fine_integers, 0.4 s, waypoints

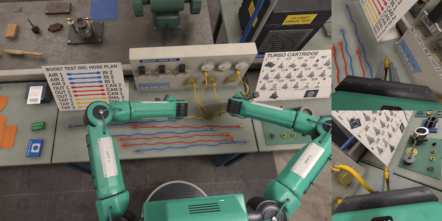R 610 -404 168, 38 -64 -67, -87 -49 -2, 13. L 630 96 170, 47 51 -72, 82 -55 14, 13. Base. Camera 152 86 1270, 37 -3 -93, -8 -100 0
61002,-40444,16849,22027,-12937,9966,1347,63027,9569,16973,-23580,-13436,-10489,1350,0,0,0

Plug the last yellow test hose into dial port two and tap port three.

61971,-42467,21041,25464,-8169,11567,22,62963,-943,22247,-27702,-9649,-12392,0,19,-2,-2
